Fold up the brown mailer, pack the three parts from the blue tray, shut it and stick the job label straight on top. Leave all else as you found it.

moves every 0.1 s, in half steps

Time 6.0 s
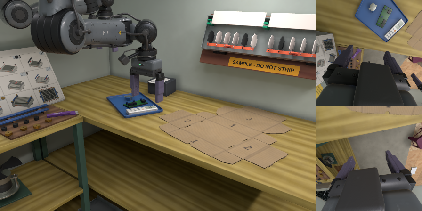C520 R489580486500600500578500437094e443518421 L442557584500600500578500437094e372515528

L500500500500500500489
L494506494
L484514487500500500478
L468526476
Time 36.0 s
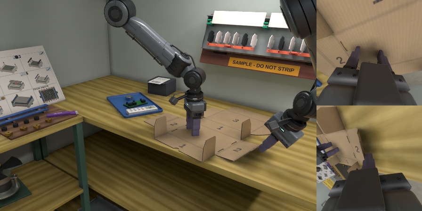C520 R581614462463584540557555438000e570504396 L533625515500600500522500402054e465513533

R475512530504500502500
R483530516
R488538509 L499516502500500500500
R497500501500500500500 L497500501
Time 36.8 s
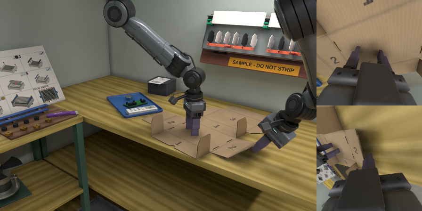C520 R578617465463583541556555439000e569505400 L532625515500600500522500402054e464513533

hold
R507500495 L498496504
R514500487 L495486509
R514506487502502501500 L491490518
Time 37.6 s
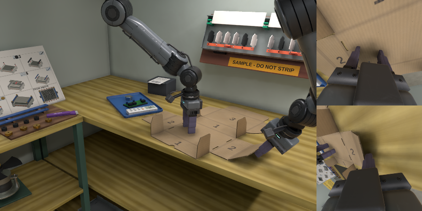C520 R580621464463583542555556439000e571505405 L530625520500600500521500402054e462513535

R475508525 L500514500
R471498528499500502500
R464490537
R464482537
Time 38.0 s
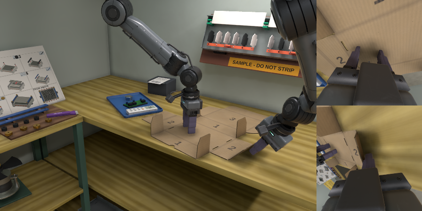C520 R576620469463583542555556438000e568507405 L530625520500600500521500402054e462513535

R474470527
R487460516
R482458520
R476458528
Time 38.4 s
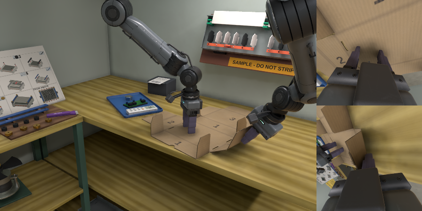C520 R571613474463583542555556438000e564507399 L530625520500600500521500402054e462513535

R471460532
R466468538
R460476544
R458488545
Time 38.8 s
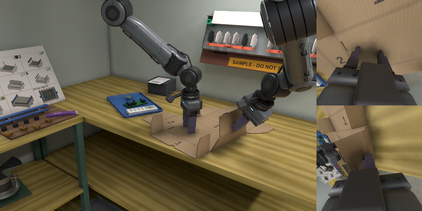C520 R563605482462583542555556438000e561508398 L530625520500600500521500402054e462513535

R458498545
R469500533
R486498513
R512488486
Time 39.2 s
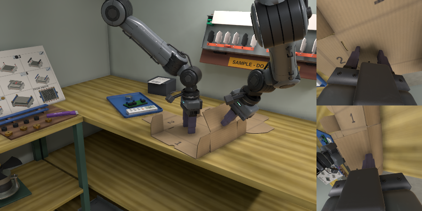C520 R557605490462583542555556438000e558510401 L530625520500600500521500402054e462513535

R537474461
R550464445502494496500
R551462443504488493510
R545462449507480488500 L500512500
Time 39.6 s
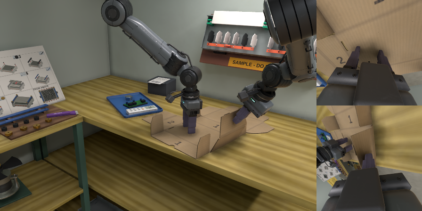C520 R566598479463583541559555442000e562506392 L530625520500600500521500402054e462513535

R539462457507472483530 L500508500
R521462477508470481500 L500494500
R498460504509470482533 L500472500500500500510
R475468525509468484500 L499454506500506500500
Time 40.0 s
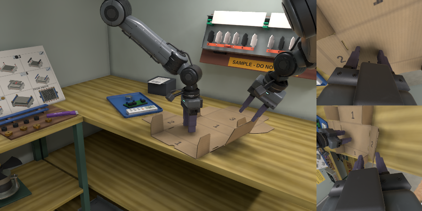C520 R571590474466585539575550457037e566502385 L530624520500600500521500402054e460512536

R466480538509468484525 L500448516499516497519
R460492549509470484500 L502446526497526496500
R451504553509470484526 L501448532496532495524
R448508558509468484500 L502450535496536495500
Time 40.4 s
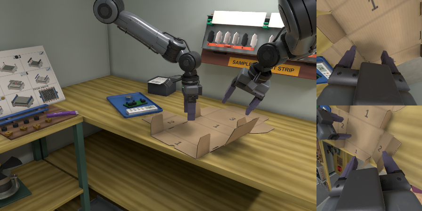C520 R562587484468587536590540483083e566504390 L530611525502600498503498400080e453510541

R449508557509468484511 L502450535496536495500
R451510553509468484500 L509462539497536494500
R452518551506468485500 L518480543498536495500
R456528549506468485500 L526492548498534495500
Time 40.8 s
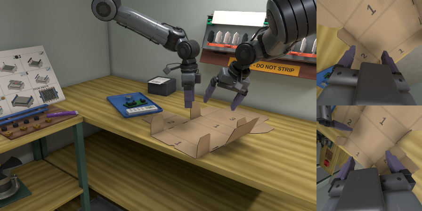C520 R550589496469589533595529509094e565507401 L532602534506600495475496403080e452508547

R461540543508468486500 L527500551497534494500
R462548536506468485500 L525502550497536494500
R464548537506468485500 L525502550498536495500
R464548537508468486500 L522506544499536493500
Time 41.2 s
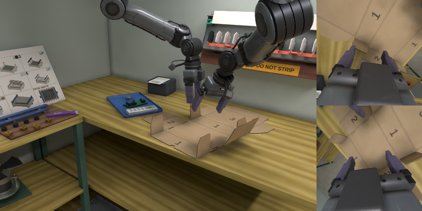C520 R542599506472591530592518534094e563509413 L538602545508599491449496414080e458507555

R465548536508468486500 L515512531499534493500
R468552530508468486500 L507516517499532493500
R478554524508468486500 L503516511499530493500
R483550518507470488500 L500512504500522496500
